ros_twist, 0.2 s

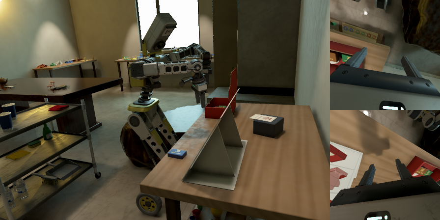R 446 -351 163, 4 16 -99, -57 81 11, 58. L 368 205 148, 0 -1 -100, 0 100 -1, 97. Base. Camera 736 -1606 537, -35 89 -30, 94 34 -8

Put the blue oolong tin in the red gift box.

right_twist: {linear: {x: -0.037, y: -0.252, z: 0.001}, angular: {x: -0.12, y: 0.14, z: -0.62}}
right_gripper: {position: 0.058}
left_twist: {linear: {x: 0.000, y: 0.000, z: 0.000}, angular: {x: 0.00, y: 0.00, z: 0.00}}
left_gripper: {position: 0.097}
cmd_vel: {linear: {x: 0.000, y: 0.000}, angular: {z: 0.00}}
